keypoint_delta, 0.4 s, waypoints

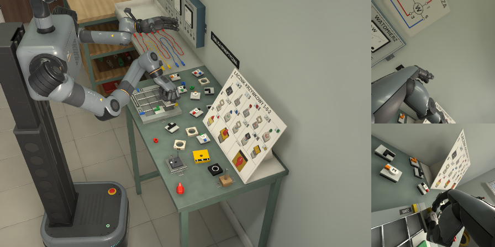R -89 1229 1500, -6 97 -24, 86 -7 -51, 10, tips 16 28 107, 25 63 109, 6 44 64, -14 43 57. L -100 931 1682, 55 -13 -82, -83 5 -56, 96, tips 17 13 122, 29 -106 123, 6 -107 125, -18 -107 121. Camera 1292, 0 67 74, 100 1 0

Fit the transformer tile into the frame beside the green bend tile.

R498509509505500498488501506t502502499i500495498m500500500r500500500 L500500500499500499500499499
